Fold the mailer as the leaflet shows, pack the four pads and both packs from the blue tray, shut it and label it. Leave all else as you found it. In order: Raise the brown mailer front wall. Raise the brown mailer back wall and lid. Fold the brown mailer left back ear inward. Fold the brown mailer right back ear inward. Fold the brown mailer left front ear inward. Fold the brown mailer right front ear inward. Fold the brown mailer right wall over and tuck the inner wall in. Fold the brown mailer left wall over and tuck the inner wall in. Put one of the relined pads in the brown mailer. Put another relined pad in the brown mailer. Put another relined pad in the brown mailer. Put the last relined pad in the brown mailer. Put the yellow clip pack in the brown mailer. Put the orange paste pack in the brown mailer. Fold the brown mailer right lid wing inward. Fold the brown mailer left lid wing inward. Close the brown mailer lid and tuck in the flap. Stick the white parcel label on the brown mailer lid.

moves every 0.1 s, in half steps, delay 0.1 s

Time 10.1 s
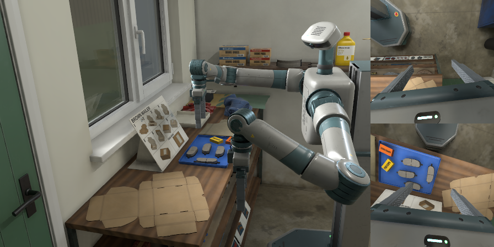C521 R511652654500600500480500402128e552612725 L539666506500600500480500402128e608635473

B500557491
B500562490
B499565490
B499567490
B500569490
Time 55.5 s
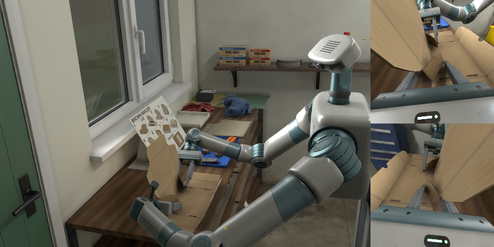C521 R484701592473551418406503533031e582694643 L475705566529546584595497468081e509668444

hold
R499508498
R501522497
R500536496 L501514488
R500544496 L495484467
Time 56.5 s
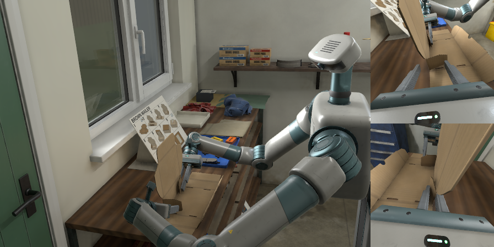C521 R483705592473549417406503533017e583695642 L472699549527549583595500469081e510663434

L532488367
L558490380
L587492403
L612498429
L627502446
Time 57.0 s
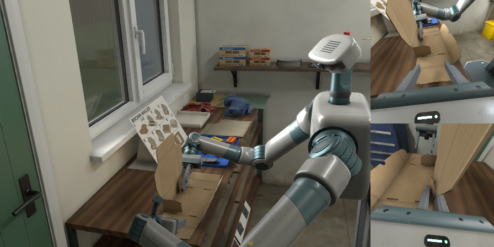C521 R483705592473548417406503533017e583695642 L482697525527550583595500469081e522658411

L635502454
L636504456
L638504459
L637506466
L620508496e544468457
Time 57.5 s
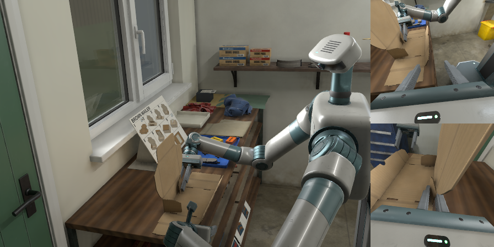C521 R483705592473548417406503533017e583695642 L509698515527550583595500469081e538651393

L582512547
L530514583
L476512584
L440508566
L423504552
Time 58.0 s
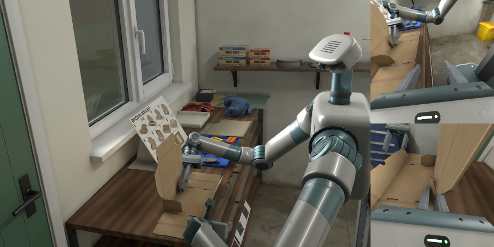C521 R483705592473548417406503533017e583695641 L519700524528549583595500468080e538652393

L430502558
L447500571
L471500584
L494500591
L505500595
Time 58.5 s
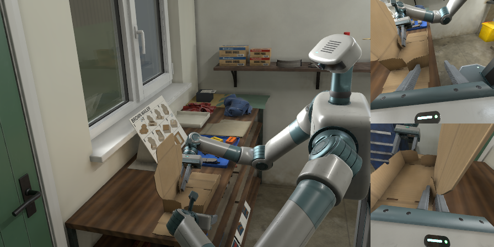C521 R483705592473548417406503533017e583695641 L508701537528549582595500468080e528660405

L505500595
L502498583
L499498554
L499500527
hold
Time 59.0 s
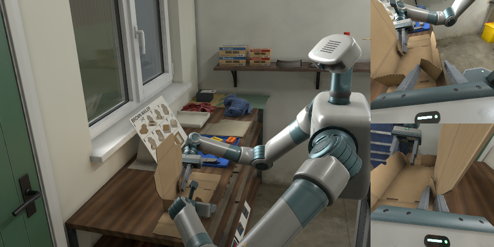C521 R483705592473548417406503533017e583695641 L508701553528549582595500468081e520665418

L501500502
hold
hold
hold
L500500500
L497500499
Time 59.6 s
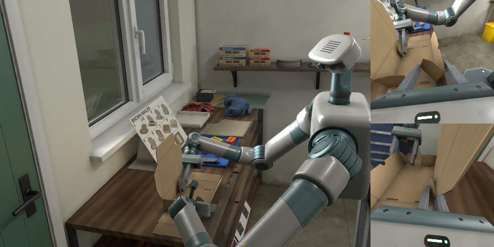C521 R483705592473548417406503533017e583695641 L508701554527549583595500468081e520665419

hold
hold
hold
R504532500507500497540 L501500502500500500460
R504532500507500497540 L501500502500500500460
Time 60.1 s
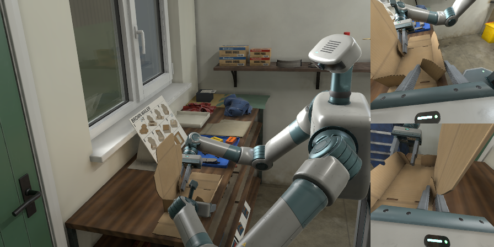C521 R483705592473548417406503533019e583695641 L508701553528549583595500468081e520665419

R504532500508500498540 L503502501498500501460
R504532500508500498523 L498502501498500501490
L498500501500500500490
L496500502499500498480
hold
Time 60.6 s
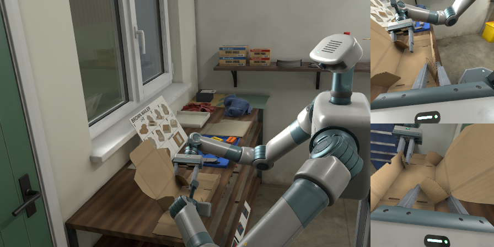C521 R484705591473548417405503532079e583696642 L509701553527550582595500468017e520665419

hold
L499502503
L499514503e500500500
R497528504 L502530504
R503502521 L502542504
R512472545 L503548505
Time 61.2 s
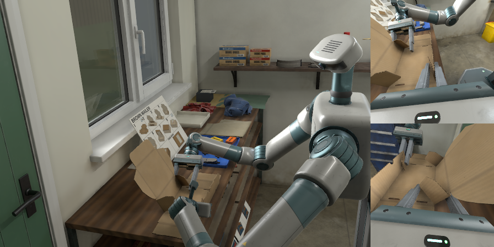C521 R484705591473548417405503532079e583696642 L508702553527550582595500469016e520665419

R528462582 L502536504
R546458611 L505532502
R566470617
R583480614
R601484596
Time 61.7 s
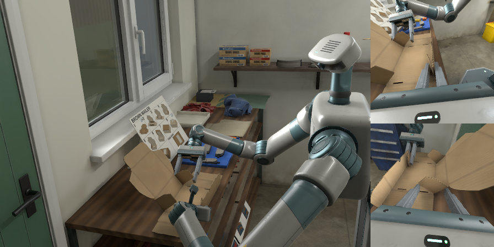C521 R490700606473551418406503533080e588692650 L508704554527547584595501468017e521667419

R613488579
R625492545e610516536
R631496511
R636500478
R635504463
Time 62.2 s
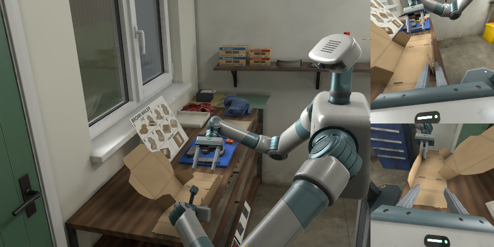C521 R513697620473552419406503533080e609693660 L508704554527547584595502468017e521668419

R636504456
R637506453e632518493
R634506447e628516486
R622508440e618516477
R570512423e563522470
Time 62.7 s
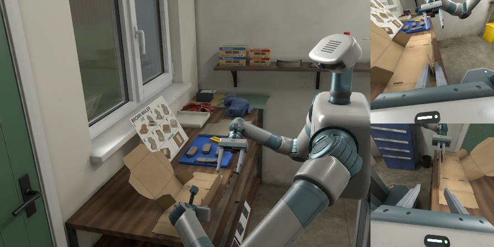C521 R541698612473552419406503534080e637697661 L508704554527547584595502468017e521668419

R506516409e497532461
R449514429e441530468
R421510464e416520482
R411506498e410508492
R410502505
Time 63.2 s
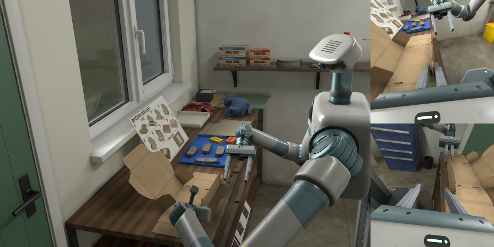C521 R543701598473552419406503533080e638702655 L508704554527547584595502468017e521668419

R413500488
R420500462
R434500440
R445500426
R450498422
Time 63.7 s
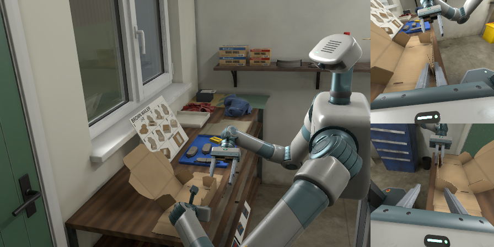C521 R527701594474551418405504532080e620703652 L508704554527547584595502468017e521668419

R449498425
R458498445e453514462
hold
hold
hold
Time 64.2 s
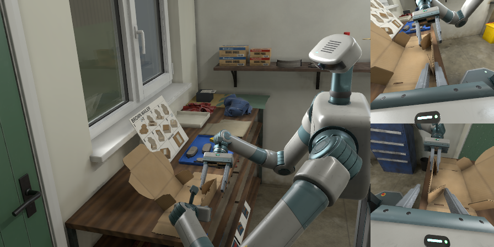C521 R518701581474551418406504533080e610706645 L508704554527547584595502468017e521668419

hold
R500500500500500500460 L504532498490500498528
R500500500500500500460
R500500500500500500460
R500502500500500500464
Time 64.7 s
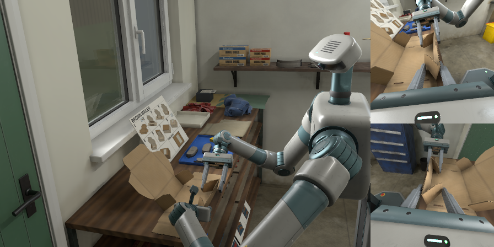C521 R517701581473551418406503533052e610706644 L508704554527547584595502468045e521668419

hold
hold
R498508501
R500522500500502500500
R501536497 L507512497488500497500
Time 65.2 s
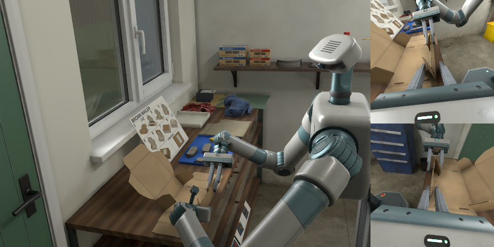C521 R518701581473551418406503533016e610706644 L508705555526547584595503469045e521668419

R503546496500504500500 L507476497483502497500
R503542496500504500500 L507438501478504500500
R504534498 L507400506476504505500
R504534498 L511398515475504512500
L519426526472502520500
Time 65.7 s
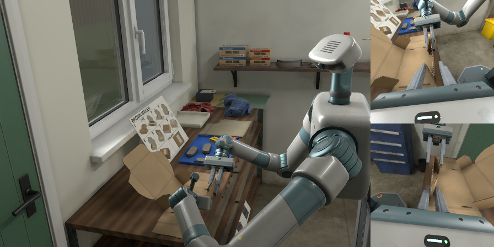C521 R518705581470549418406501535016e614708643 L509695555527556579594501467045e517661420

L525460539470500525500
L529480546467498529500
L524504542473498526500e450464577
L515534528e474490552
L506564513
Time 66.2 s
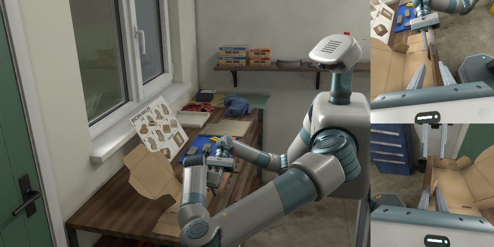C521 R518705581470548418406501535016e614708642 L514688562515574565594511466045e505649433

R502534499507500492500 L501582502497500504500
L502576499
L501548502
hold
hold
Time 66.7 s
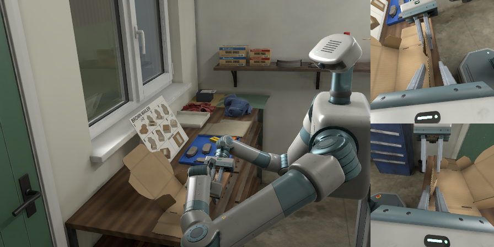C521 R518705580470548418406501535016e615708642 L514701563513576564593512466045e506654435

L500502500
hold
R502534499507500492529 L500500500499500498460
L496500502496500486460
L493500503491498476466
L493500503491498476500
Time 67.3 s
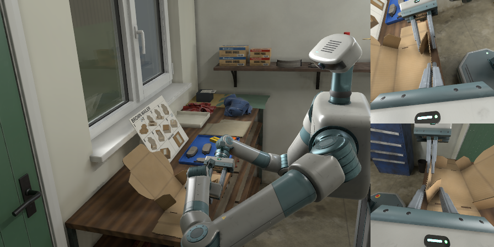C521 R517705581469548418406499535045e614708642 L514702563515576563594509466003e506655436

R507530501 L498500501494500483500
R513502518
R520468542
R530452577506500488500
R536444605e513456569
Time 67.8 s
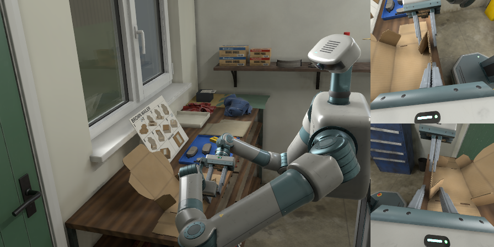C521 R519703584470550419406501535045e615707644 L513702563523576560594499466003e504654438

R535450625510500493500e513444578
R526456634516500492500e502436579 L502498499
R511452636524498491500 L500480496512496501500
R505452633528496493500 L497458488522494500500
R502464598530480517500 L494438483534492502500
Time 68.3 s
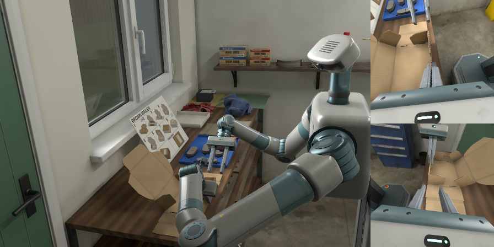C521 R524693610473559424406503535045e617696660 L513700563522575562594500467003e505654437

R503478554530458545500 L495432480538492500500
R501492517531438570500 L497448484531494501500
R501498502531428580500e492506493 L499470489
R500500500531426585500
R500502500531426585500
